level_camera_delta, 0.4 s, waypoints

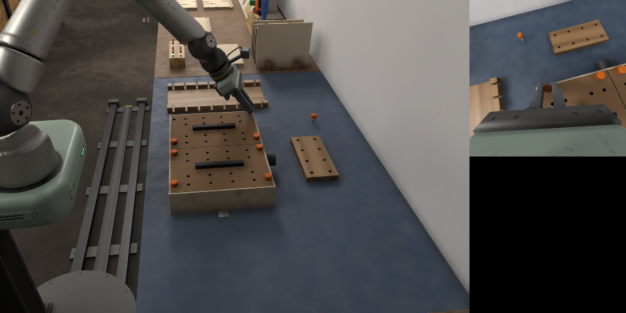R 50 600 1033, 59 81 -4, -7 0 -100, 16. Base. Camera 1458, 1 60 80, 100 -1 0

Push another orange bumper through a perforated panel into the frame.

R500510500500500500484
